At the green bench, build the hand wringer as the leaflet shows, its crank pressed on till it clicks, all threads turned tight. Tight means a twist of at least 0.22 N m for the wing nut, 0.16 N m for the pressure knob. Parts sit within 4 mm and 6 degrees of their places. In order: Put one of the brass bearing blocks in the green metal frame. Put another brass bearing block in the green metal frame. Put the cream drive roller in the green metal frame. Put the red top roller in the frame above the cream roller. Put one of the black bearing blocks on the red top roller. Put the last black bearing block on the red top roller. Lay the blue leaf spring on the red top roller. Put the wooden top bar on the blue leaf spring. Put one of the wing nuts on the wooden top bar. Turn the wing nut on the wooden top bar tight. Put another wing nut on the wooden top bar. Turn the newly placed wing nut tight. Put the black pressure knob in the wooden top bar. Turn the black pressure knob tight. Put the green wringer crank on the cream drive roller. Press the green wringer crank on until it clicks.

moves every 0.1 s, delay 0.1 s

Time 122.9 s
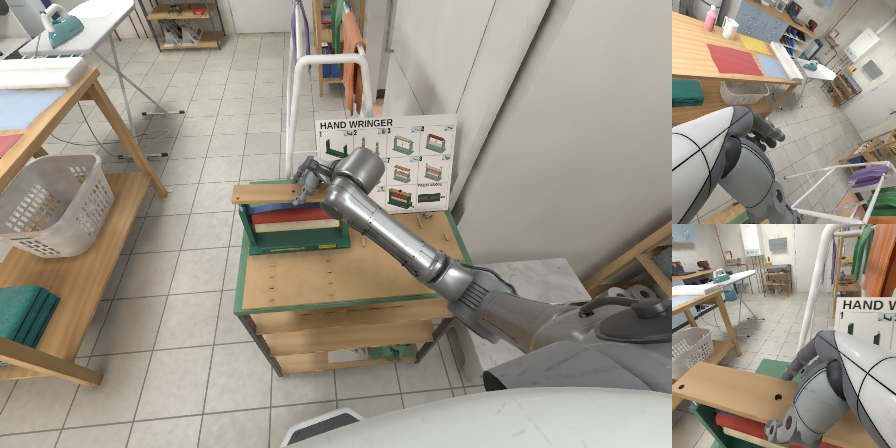C552 R478635385437577495491500600033t513516634i516582635m507548568r489546560e573631307 L407528343548539578586463465104t509510633i525388635m506387635r489387631e351535240 E483552

R503493499t502528494
R502496499t502527494
Rt502527495
Rt502527495i503474494
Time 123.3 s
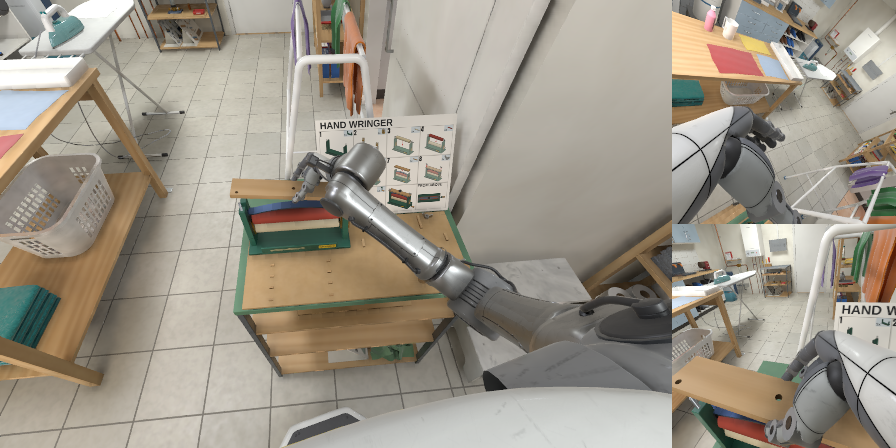C552 R478634385437577494491500600033t513516634i517582635m507548568r489546560e573631307 L407528344548539578586463465104t509510633i525388635m506387635r489387631e351535240 E483552

Rt502527495
Rt502527495
R501499500500500499500t502527495
R500499500500499497500t502527495
R499499500501499495500t502528494
R498499500501499494500t502528494
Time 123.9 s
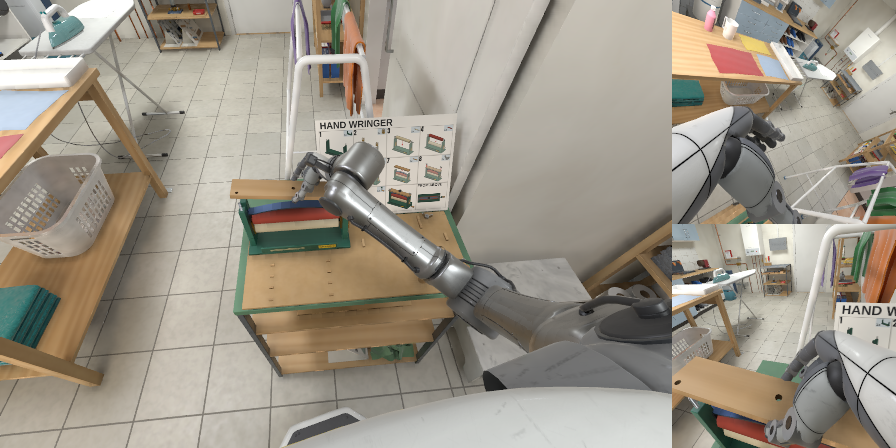C552 R478634386438579494491500600033t513516634i517582635m507548568r489546560e572631308 L407528344548539578586463465104t509510633i525388635m506387635r489387631e351535240 E483552

R498499499500499495500t502528494
R499500499500499497500t502528494
Rt502528494
Rt502528494
